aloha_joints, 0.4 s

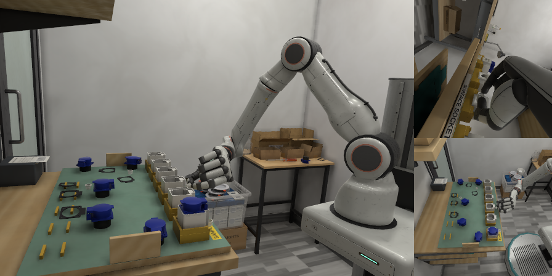R joints 71 35 115 34 111 99, 459 -315 60, 96 0 -29, 5 99 14, 3, tips 25 49 155, 25 83 157, 9 64 89, -14 60 79, -31 60 72. Torso joints 471. Base. Camera 835 445 380, -48 -85 -19, -87 48 5
[1.241, 0.612, 2.009, 0.595, 1.942, 1.729, 0.02, 0.025, 0.049, 0.155, 0.025, 0.083, 0.157, 0.009, 0.064, 0.089, -0.014, 0.060, 0.079, -0.031, 0.060, 0.072, 0.471, 0.000, 0.000, 0.000]

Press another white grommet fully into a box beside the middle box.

[1.228, 0.618, 1.992, 0.609, 1.938, 1.743, 0.00, 0.025, 0.055, 0.152, 0.027, 0.077, 0.154, 0.009, 0.064, 0.089, -0.015, 0.060, 0.080, -0.031, 0.060, 0.072, 0.471, 0.000, 0.000, 0.000]
